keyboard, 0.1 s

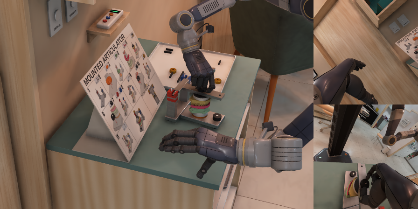R 180 936 1489, 0 100 0, 55 0 -84, 14, tips 17 26 107, 18 66 108, 7 45 63, -10 42 56, -22 42 51. L 86 776 937, -65 74 17, 72 67 -19, 96, tips 15 12 123, 21 -106 124, 4 -106 125, -13 -107 122, -28 -104 102. Base. Camera 1054, 2 56 83, 100 -3 0

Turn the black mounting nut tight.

R> q1 x1 thumb 0 -3 1 index 0 4 1 ring 0 -1 1 little 0 -1 1
